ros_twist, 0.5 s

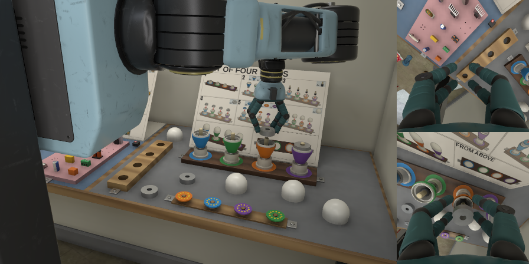R 559 -283 136, -1 1 -100, 34 -94 -1, 32, tips 19 -24 131, 19 24 131, -19 26 132, -19 -27 131. L 398 148 202, 1 0 -100, 70 -71 0, 19, tips 19 18 131, 19 -18 131, -19 -18 131, -19 18 131. Base. Camera -332 -390 469, 87 31 -38, 34 -94 1

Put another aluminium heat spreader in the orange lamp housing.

right_twist: {linear: {x: 0.002, y: 0.002, z: -0.021}, angular: {x: 0.00, y: 0.00, z: 0.00}}
right_gripper: {position: 0.032}
right_thumb: {thumb_x: 0.000, thumb_y: 0.000, thumb_z: 0.000}
right_index: {index_x: 0.000, index_y: 0.000, index_z: 0.000}
right_middle: {middle_x: 0.000, middle_y: -0.004, middle_z: -0.004}
right_ring: {ring_x: 0.000, ring_y: 0.004, ring_z: -0.002}
left_twist: {linear: {x: 0.000, y: 0.000, z: 0.000}, angular: {x: 0.00, y: 0.00, z: 0.00}}
left_gripper: {position: 0.019}
left_thumb: {thumb_x: 0.000, thumb_y: 0.000, thumb_z: 0.000}
left_index: {index_x: 0.000, index_y: 0.000, index_z: 0.000}
left_middle: {middle_x: 0.000, middle_y: 0.000, middle_z: 0.000}
left_ring: {ring_x: 0.000, ring_y: 0.000, ring_z: 0.000}
cmd_vel: {linear: {x: 0.000, y: 0.000}, angular: {z: 0.000}}
